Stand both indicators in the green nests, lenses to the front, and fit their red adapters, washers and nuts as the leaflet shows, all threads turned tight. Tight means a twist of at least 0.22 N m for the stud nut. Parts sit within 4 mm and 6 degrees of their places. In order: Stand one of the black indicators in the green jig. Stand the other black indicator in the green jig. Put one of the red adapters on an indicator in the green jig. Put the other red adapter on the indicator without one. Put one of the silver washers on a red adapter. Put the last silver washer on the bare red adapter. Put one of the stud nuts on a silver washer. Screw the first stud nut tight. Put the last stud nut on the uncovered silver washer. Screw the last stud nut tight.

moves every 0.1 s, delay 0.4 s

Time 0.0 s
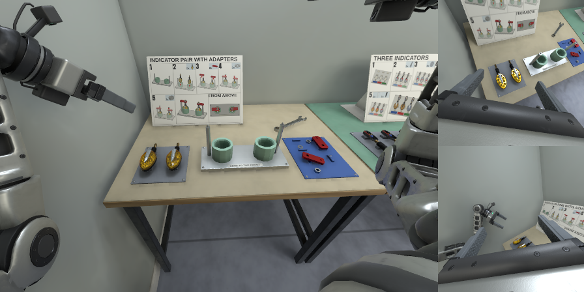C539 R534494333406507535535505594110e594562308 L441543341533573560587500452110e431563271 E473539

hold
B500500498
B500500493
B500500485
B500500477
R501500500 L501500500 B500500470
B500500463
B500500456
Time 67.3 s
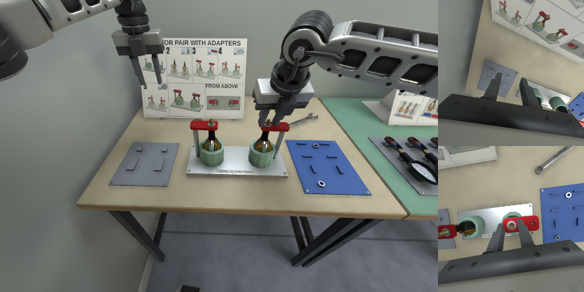C544 R533569342498595530600500508028e595523287 L450555374500600500599500515038e424512308 E508544

R532514480492483494500
R538524477491475494500
R541529476491469494500
R541532475491465495500
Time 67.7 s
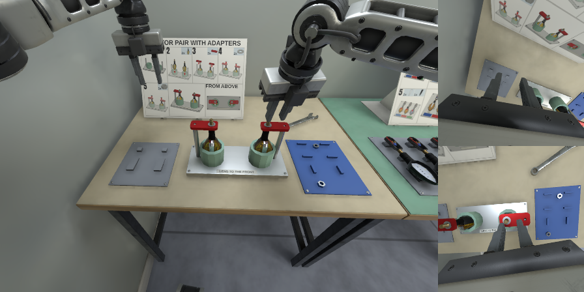C544 R538563340500597526599497514025e596520286 L450555374500600500599500515038e424512308 E508544

R540532476491464497500
R537530478492466498500
R533526481493469498500e517508478
R524519486495476499500e512504484
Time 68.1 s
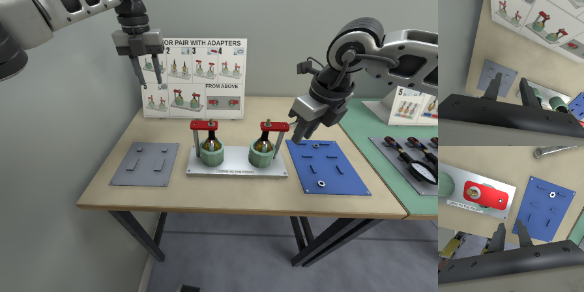C544 R555574329501599513585492553025e608524277 L450555374500600500599500515038e424512308 E508544

R516513491497485499500e507502490
R508507495498493499500
hold
R500499500500500500500
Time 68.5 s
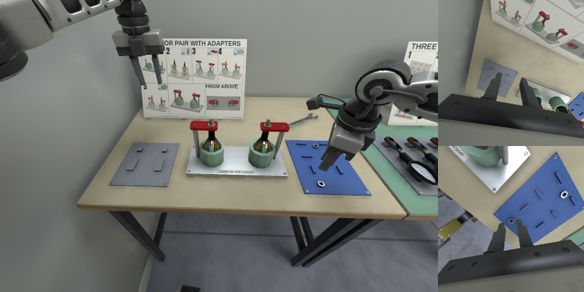C544 R570587320500600502550498587025e618531266 L450556374500600500599500515038e424513308 E508544

hold
hold
hold
hold
R500512499
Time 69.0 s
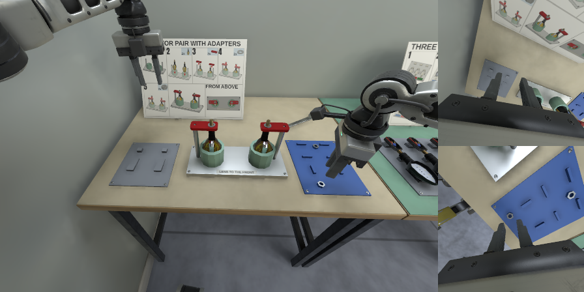C544 R573589318500600500541500591025e620531263 L450556374500600500599500515038e424512308 E508544

R500524499500501500500
R500528499500502500500
R500526499
R500521499500501500500
R500514500
R500507500
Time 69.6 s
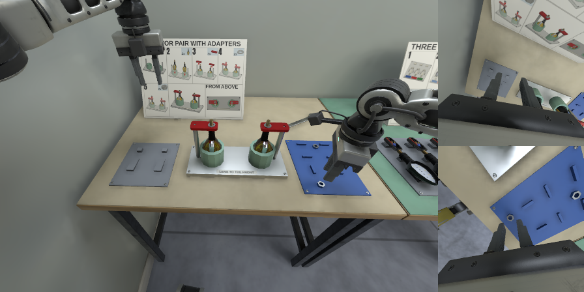C544 R573594318500600500541500591025e620533263 L450556374500600500599500515038e424512308 E508544

hold
hold
R500500500500500500475
hold
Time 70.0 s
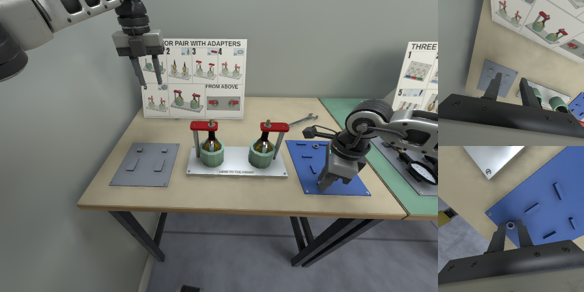C544 R573603318500600500543500590025e619537264 L450556374500600500599500515038e424512308 E508544

hold
hold
hold
hold
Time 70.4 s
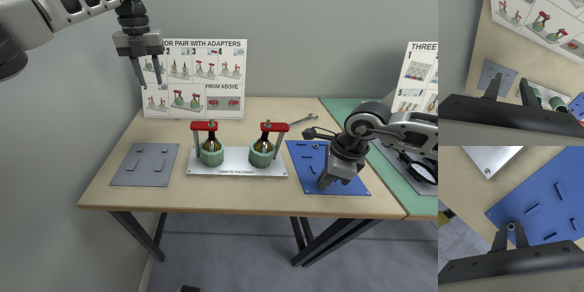C544 R573604318500600500543500590016e619537264 L450556374500600500599500515038e424512308 E508544

R499489500
R497478501500497500500
R486471504500488500500
R474469507500477500500
R462466511500467500500
R455465513500461500500
R452465514500458500500e468481533
